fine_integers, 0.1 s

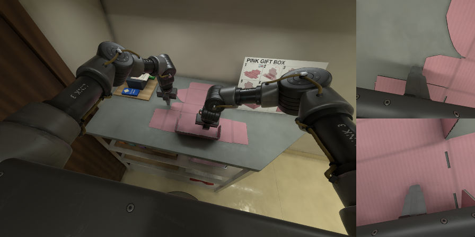R 548 -52 17, 31 0 -95, 0 -100 0, 0. L 663 187 30, 9 0 -100, 3 -100 1, 0. Base. Head 11 54. Camera 117 14 652, 57 12 -81, 20 -98 0
54804,-5166,1707,-31003,69,-4940,0,66335,18679,2998,31336,422,1377,0,0,0,0,1999,9483

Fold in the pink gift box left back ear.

55061,-5178,308,-30995,70,-4874,0,66923,18792,1280,31417,114,1538,0,3,1,0,1976,9476
